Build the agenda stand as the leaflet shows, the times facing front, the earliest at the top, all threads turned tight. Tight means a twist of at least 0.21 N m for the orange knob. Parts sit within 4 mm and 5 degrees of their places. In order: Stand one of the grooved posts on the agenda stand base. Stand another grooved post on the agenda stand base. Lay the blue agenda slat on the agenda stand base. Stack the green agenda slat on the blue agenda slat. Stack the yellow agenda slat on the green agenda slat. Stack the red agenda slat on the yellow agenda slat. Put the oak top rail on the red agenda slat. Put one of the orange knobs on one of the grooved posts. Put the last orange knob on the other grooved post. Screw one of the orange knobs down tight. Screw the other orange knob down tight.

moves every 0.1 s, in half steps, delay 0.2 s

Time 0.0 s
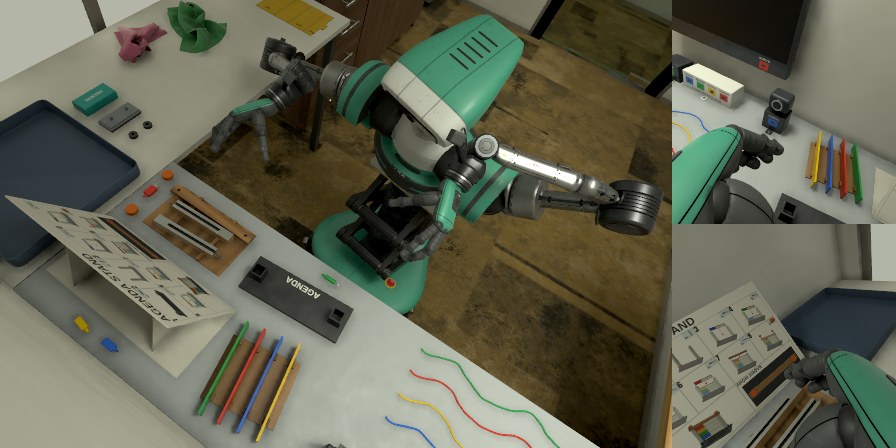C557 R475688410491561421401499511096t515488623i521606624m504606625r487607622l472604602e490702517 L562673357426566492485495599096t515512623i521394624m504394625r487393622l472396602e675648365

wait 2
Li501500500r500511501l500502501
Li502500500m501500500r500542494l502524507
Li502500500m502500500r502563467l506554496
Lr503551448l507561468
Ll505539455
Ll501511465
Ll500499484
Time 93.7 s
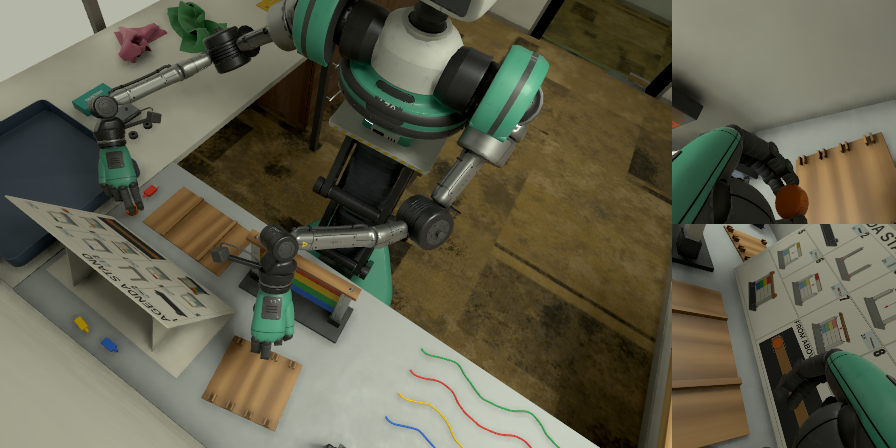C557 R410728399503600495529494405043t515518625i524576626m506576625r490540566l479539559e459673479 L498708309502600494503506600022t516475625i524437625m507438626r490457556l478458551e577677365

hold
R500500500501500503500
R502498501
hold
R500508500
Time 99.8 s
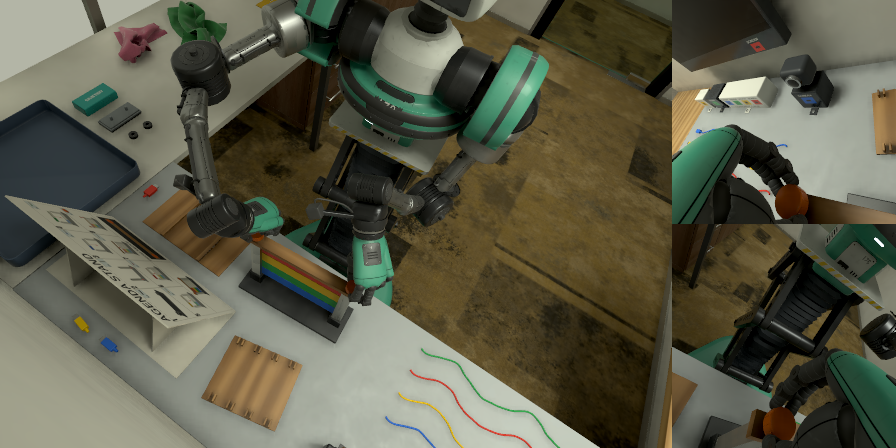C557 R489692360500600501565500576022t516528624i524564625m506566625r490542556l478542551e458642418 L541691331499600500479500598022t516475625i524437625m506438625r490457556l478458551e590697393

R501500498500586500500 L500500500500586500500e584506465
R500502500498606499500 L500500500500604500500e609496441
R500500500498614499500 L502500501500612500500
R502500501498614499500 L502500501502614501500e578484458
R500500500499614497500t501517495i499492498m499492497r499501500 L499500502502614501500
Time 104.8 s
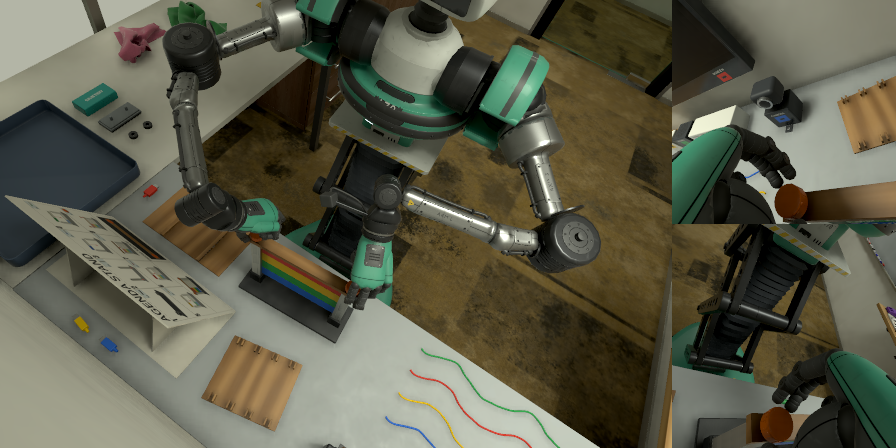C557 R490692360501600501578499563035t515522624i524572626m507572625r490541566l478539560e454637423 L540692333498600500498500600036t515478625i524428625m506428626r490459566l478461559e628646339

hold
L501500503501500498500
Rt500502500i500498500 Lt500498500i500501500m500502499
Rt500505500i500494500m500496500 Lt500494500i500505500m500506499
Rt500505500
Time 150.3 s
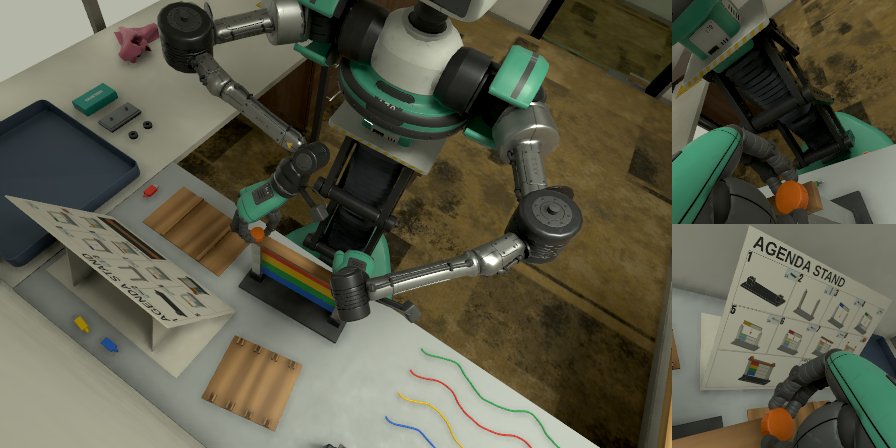C557 R489693360500600500405500467021t517528624i525562625m506565625r490543556l478542551e451629425 L541693333500600501468501405021t518471624i524434626m506436625r490457556l478458551e606628335

hold
Lt491480493i498513496
Rt506522493m500488495
R500498504500498500500t500510497i499495498m500494498
R500498506500492500500t494497500i500501500m500500501 L503498499498502499500
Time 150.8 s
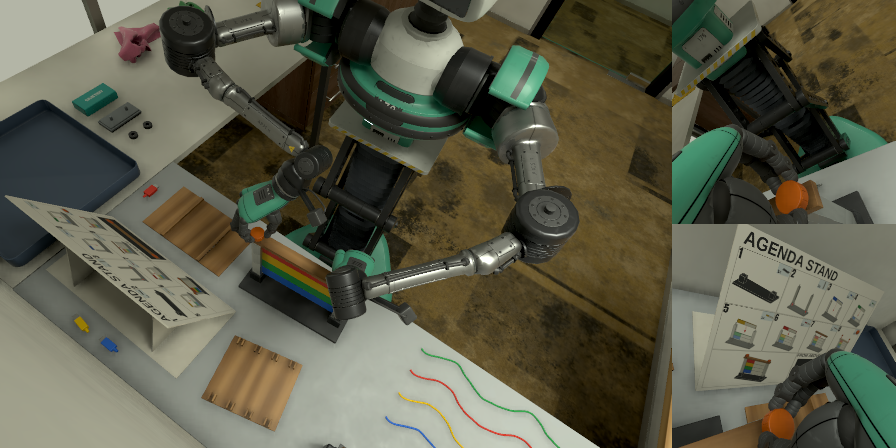C557 R490693360500600501404500472019t522529624i524562625m506565625r490543556l478542551e453629423 L541693333500600501465501407021t518471624i524434626m506435625r490457556l478458551e604628336

R500498506500484500500t494496500i500502500m500501500
R500498506500478500500t495497500i500502500m500502499
R500500504500468500500t496498500i500502500m500502499
R501500503500454500500t498498500i500502500m500503500e480484539
R502500501500432500500t498495500i499507500m500504500r500498504l500499503 Lt490480493m501509496
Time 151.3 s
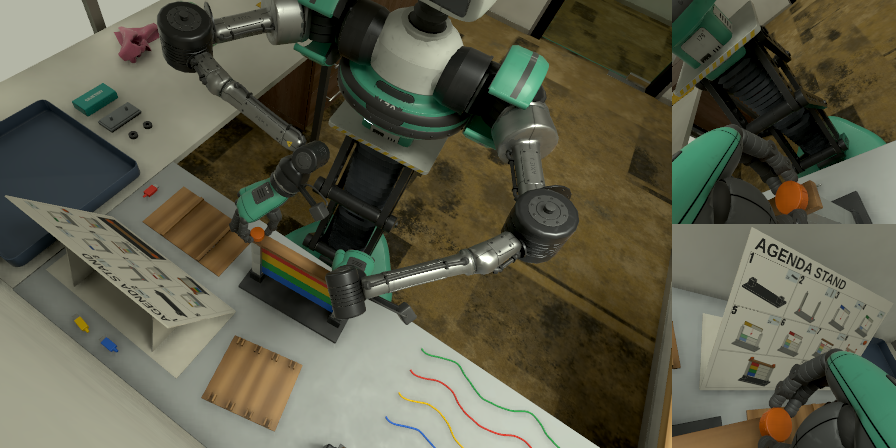C557 R489693360500600501408500461026t519525624i525565625m506567625r490543556l478542551e451629426 L541692333500600500464501407021t518471624i524434626m506435625r490457556l478458551e604628336

R502500501501410498500i499508500
R502498501500418500500t498498500i499505500r500498507l501498506
R499498502500454500500i500501500l500499504
R502498501i500499500r500500504l500500503
Rr500500502l500500502
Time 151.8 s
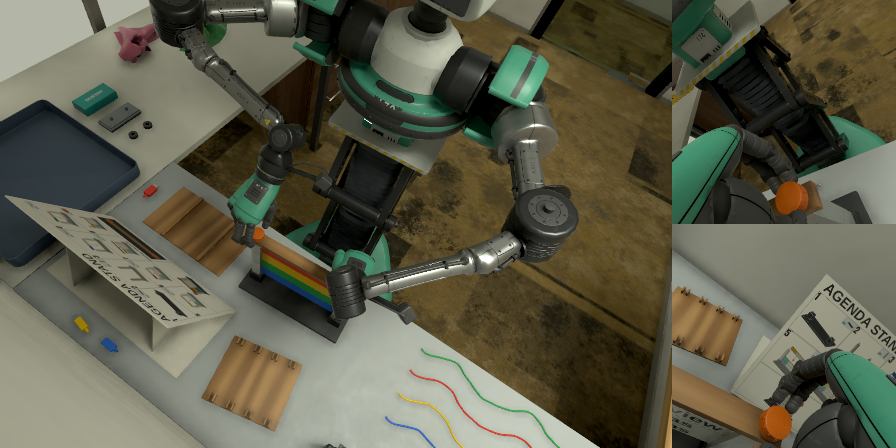C557 R489693360500600501446501416036t516521624i524573625m506571625r490541561l478540555e445627440 L541693333501600500464500407021t517471624i524434625m506436625r490457556l478458551e604628336

R503498499498500499500r500500502
Rr500500502
Rl501500501 L502498501
hold
Rl501500501
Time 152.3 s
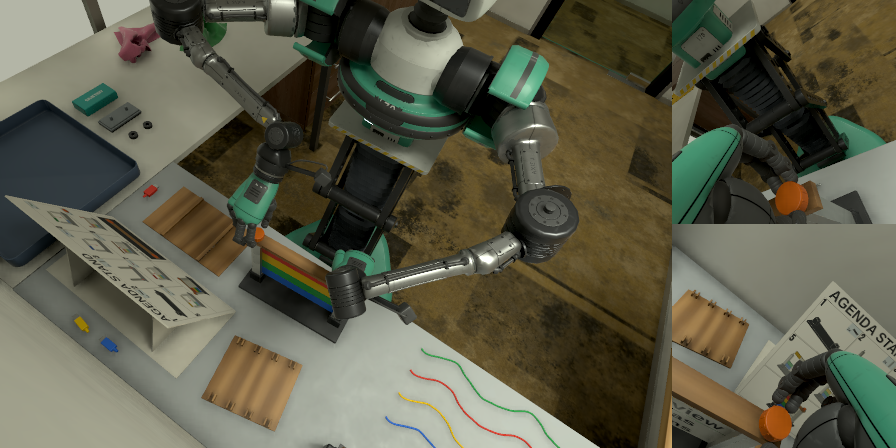C557 R489693360500600501447501415035t515521624i524572625m506571625r490541565l478539558e444627442 L541693332500600500465500407021t516471624i524434625m506436625r490457556l478458551e604628336

R503500499
R503502499
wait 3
Rt500504501i500495500m500496501
hold
Rt500504500i500495500m500496500
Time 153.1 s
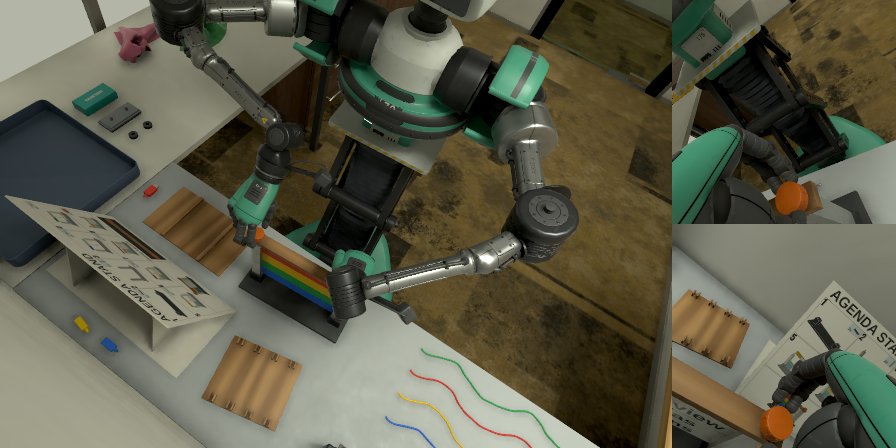C557 R489693360500600501447501415035t515521624i524572625m506571625r490541566l479539559e444627442 L541693332500600500465500406021t516471624i524434625m506436625r490457556l478458551e604628336

Rt500505500i500495500m500494500
Rt500505500i500495500
Rt500501500i500499500m500500499
Rt500508498i499496499m500496498r500500499
Rt501517495i498492497m500492496r500500497l500500497
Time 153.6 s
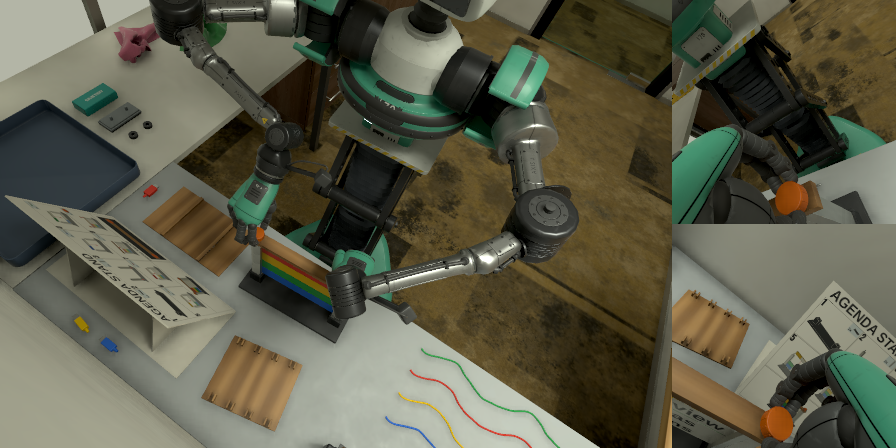C557 R489693360500600501447501415024t515526625i524565626m506566626r490541566l479539559e444627442 L541693333500600500465500407021t516471624i524434625m506435625r490457556l478458551e604628336

Rt501519494i498490497m500490496
Rt501515496i499492498m500492497r500500497
R502498501500502500500r500500497l501501498
R502498501500506500500l501501498
R502498501500520500500r500500497l501501498e507492479
R502498501500544500500l500500498
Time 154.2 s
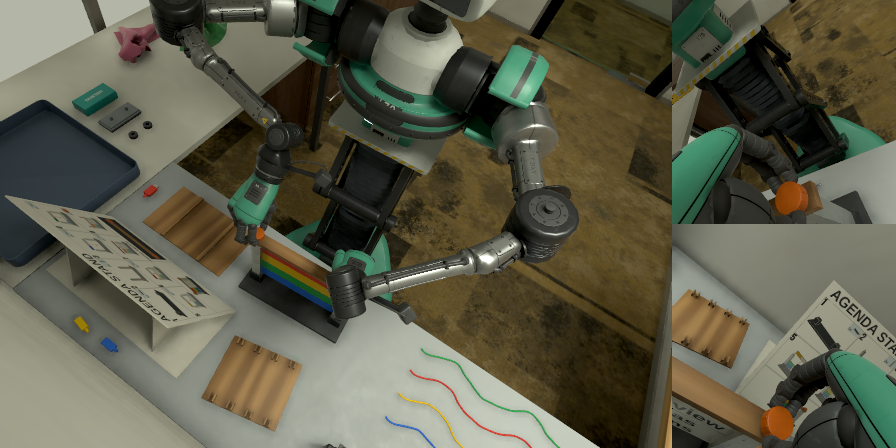C557 R489693360500600501447501415022t516528624i524565625m506565625r490541562l479540556e444627442 L541693332500600500465500406021t516471624i524434625m506435625r490457556l478458551e604628336

R502498501502562501500r500501497l500500498
R502498501502570501500t503515495l500500498
R502498501502556501500t506517494i498492497m499490496r500501498l500501498
R499498502500530500500t509519494i498491497m499488496r500501498
R498498504t512520494m499486495
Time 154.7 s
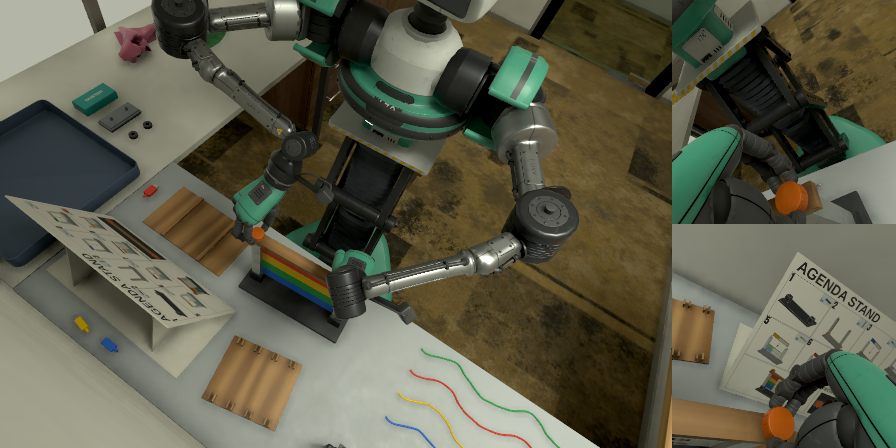C557 R490693360500600501419501441021t510529624i525564625m507567625r490541558l479541553e448628431 L541693333500600500465500406021t516471624i524434625m506435625r490457556l478458551e604628336

Rr499501499
Rt513521493m499487495
Rt510516496i498494498m499490497 Lt495485495i499509497m500507497
Rt503505499i499498499m500497499r501500500 Lt498495498i500503499m500502499
R498494504t499500500i500501500m500501500 L502496501t500501500i500499500m500499500
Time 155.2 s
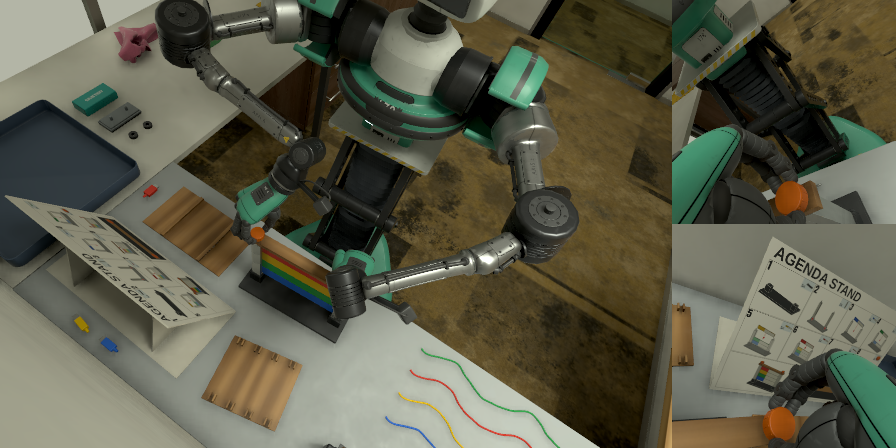C557 R490693360500600500412500452021t510529623i525563625m506567625r490542556l478541551e450629428 L541693333500600500465500406021t516471624i524434625m506435625r490457556l478458551e604628336

Rt500499500i500501500m500501500 L502494501t499501500i500499500m500499500
R500486504t500498500i500502500m500502500 L502486501500500500500t499502500i500499500m500498500
R506454507500492500500t500498500i500501500m500502500e495474511 L505454504500492500500t499502500i500498500m500498500
R511424511500478500500t501495500i499505500m500505500r500499501l500499501e493460523 L508424512500480500500t499506500i500495500m500495500r500501501l500501501
R515422521500460500500t503490501i499511500m500510500r499499504l500499504e484462545 L515422521499462502500t499510500i500490500m500489500r500501502
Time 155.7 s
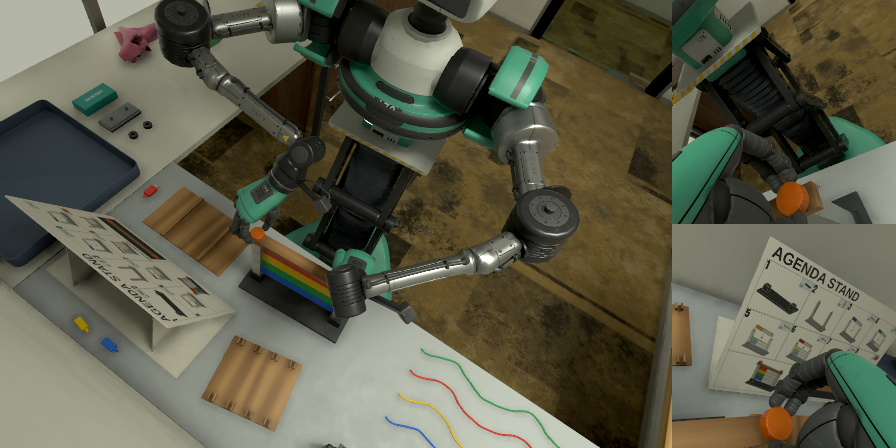C557 R490692360500600501412501453026t509527624i525566625m506568626r491542556l478542551e450628428 L541692333500600500464500407026t516474625i524432626m506433625r490457556l478458551e604628336

R519442532500446500500t505485500i499516500m500514499l500499503e479474561 L521442533500448500500t499515500i500486500m500485500r500500505l500501504
R522454535500440500500t504487500i499513500r500499507l501499506 L524454536500440500500t500512500r500501504
R521458533500442500500t503492500m500506500r500499505 L521458533502442501500r500501507l501501506
R513474521500462500500r500499505 L513474521502460501500
R505488509500484500500l500500502 L505490509r500501504l501501504
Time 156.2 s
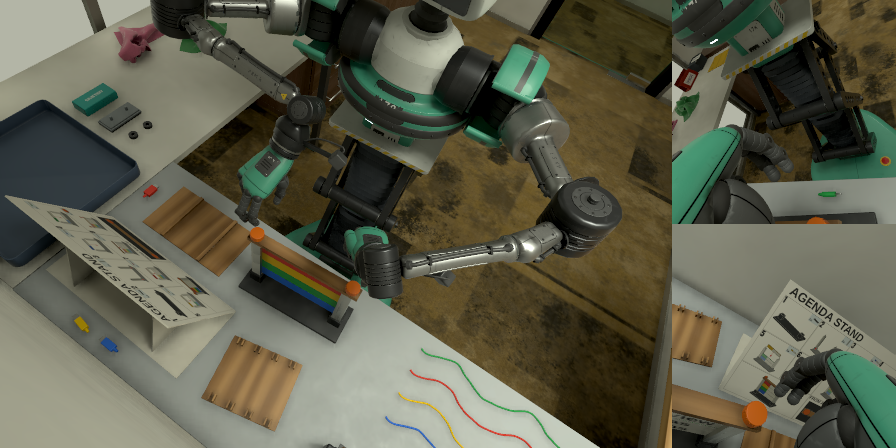C557 R494676366500600501434500425055t513512624i524582625m506583625r490541561l478540555e445620440 L545676338500600499498499400055t515488625i524418626m506418625r490458560l478460554e619621336

Lr500500502l500500502
hold
Lr500500501
hold
R502500501
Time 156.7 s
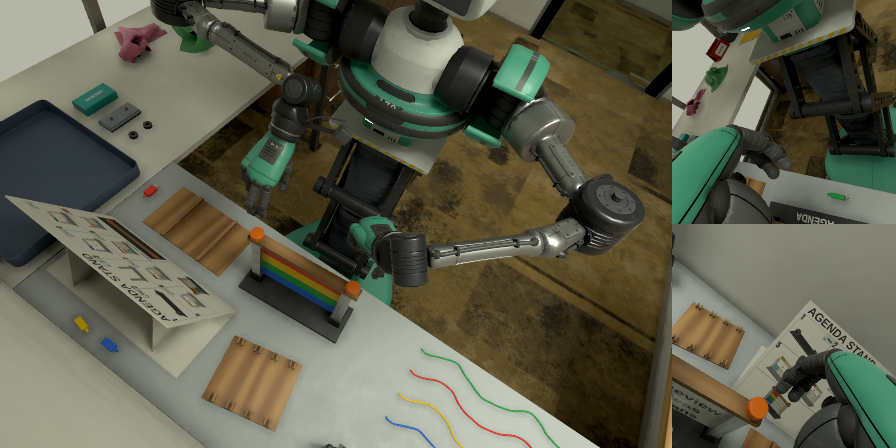C557 R495673368500600501448501415060t515509624i524584625m506585626r490540566l479540559e444620446 L546672341500600500515500401060t515491624i524416626m506416625r490459566l479461559e626620337

L502500501
hold
hold
hold
hold
